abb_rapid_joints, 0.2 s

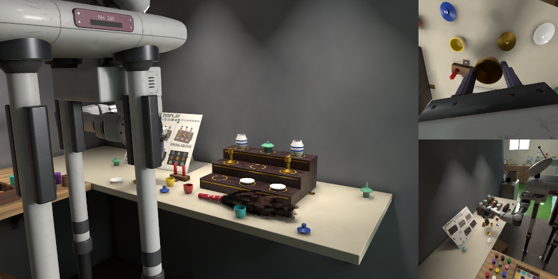R joints -96 89 86 109 90 94 138, 596 318 122, 0 1 -100, -49 87 1, 55. Torso joints 640. Base. Camera -444 -776 485, 78 59 -20, 60 -80 -2
MoveAbsJ [-96.0,89.5,85.9,108.7,89.5,94.1,137.8], vmax, fine, tool0;
g_MoveTo 55.1;
Set_torso [640.1];
Set_base [0.0,0.0,0.0];

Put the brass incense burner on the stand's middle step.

MoveAbsJ [-91.9,90.1,85.0,112.5,87.8,94.4,133.4], vmax, fine, tool0;
g_MoveTo 45.1;
